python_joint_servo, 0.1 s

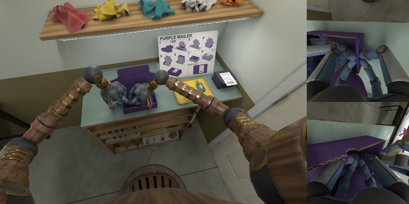R joints 45 43 -89 102 70 -65 -5, 604 71 886, 0 67 -74, 59 60 54, 1, tips 0 -10 180, 11 0 181, -1 11 181, -12 0 180. L joints 58 47 -88 116 56 -92 13, 597 126 920, 9 -28 -96, -76 60 -25, 14, tips 0 18 169, 15 -4 167, 3 -16 168, -17 4 169. Torso joints 413. Base. Head -7 57. Camera 105 -9 1644, 53 -7 -84, -13 -99 0
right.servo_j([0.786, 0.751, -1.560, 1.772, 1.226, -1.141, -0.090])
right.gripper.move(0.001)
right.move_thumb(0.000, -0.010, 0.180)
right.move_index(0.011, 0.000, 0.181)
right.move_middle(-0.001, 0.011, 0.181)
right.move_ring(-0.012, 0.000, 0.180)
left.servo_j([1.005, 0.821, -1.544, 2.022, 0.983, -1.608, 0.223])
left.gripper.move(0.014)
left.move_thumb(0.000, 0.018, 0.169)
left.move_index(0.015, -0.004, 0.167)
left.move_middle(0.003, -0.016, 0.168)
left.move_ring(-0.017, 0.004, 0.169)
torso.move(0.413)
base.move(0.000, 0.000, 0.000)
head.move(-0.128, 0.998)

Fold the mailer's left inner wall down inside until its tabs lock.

right.servo_j([0.783, 0.750, -1.560, 1.771, 1.222, -1.139, -0.087])
right.gripper.move(0.000)
right.move_thumb(0.000, -0.004, 0.177)
right.move_index(0.002, 0.000, 0.176)
right.move_middle(0.000, 0.001, 0.176)
right.move_ring(-0.004, 0.000, 0.176)
left.servo_j([1.008, 0.817, -1.551, 2.014, 0.982, -1.606, 0.217])
left.gripper.move(0.000)
left.move_thumb(0.000, 0.014, 0.166)
left.move_index(0.004, 0.000, 0.160)
left.move_middle(0.000, -0.003, 0.161)
left.move_ring(-0.004, 0.000, 0.160)
